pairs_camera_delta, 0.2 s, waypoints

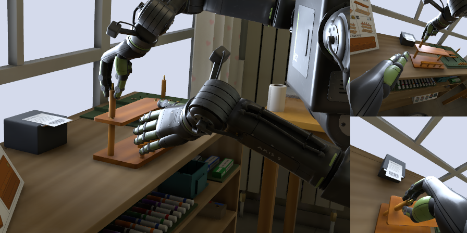R -145 -56 1337, -10 95 30, -71 -28 65, 7, tips 14 37 124, 24 60 125, 6 57 125, -10 42 56, -22 42 51. L 31 35 1089, 32 38 87, 92 8 -38, 30, tips 56 -104 74, 27 -144 97, 4 -154 102, -18 -145 97, -40 -123 85. Base. Camera 469, 6 -96 -26

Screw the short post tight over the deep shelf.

R: position x=+0 y=-1 z=-1 rotation rx=+0.4 ry=+3.2 rz=+0.5 grip=-1 thumb thumb_x=+0 thumb_y=-1 thumb_z=+0 index index_x=+0 index_y=+2 index_z=+0 middle middle_x=+0 middle_y=+1 middle_z=+0 ring ring_x=+0 ring_y=+0 ring_z=+0 little little_x=+0 little_y=+0 little_z=+0 | L: position x=+0 y=+0 z=+0 rotation rx=-0.1 ry=+0.0 rz=+0.1 grip=-1 thumb thumb_x=+0 thumb_y=+0 thumb_z=+1 index index_x=+0 index_y=+0 index_z=+0 ring ring_x=+0 ring_y=+0 ring_z=+0 little little_x=+0 little_y=+0 little_z=-1 | base forward=+0 left=+0 turn_left=+0.0
